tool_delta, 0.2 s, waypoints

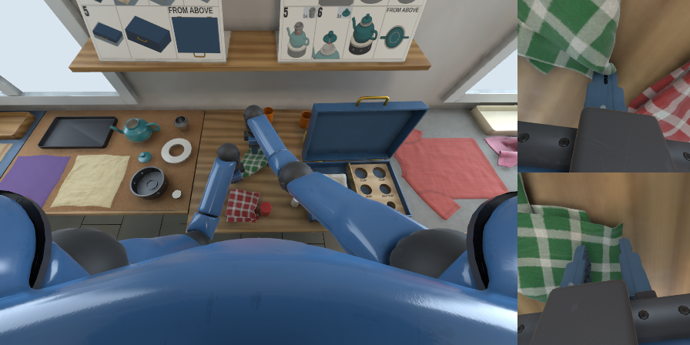R -19 760 524, 0 100 1, 0 -1 100, 34. L -105 775 358, 0 100 1, 34 0 -94, 2. Base. Head 0 63. Camera 788, 0 89 46, 100 0 0

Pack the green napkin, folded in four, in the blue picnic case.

R499499500500500500500 L500500505500500500498 B500500500
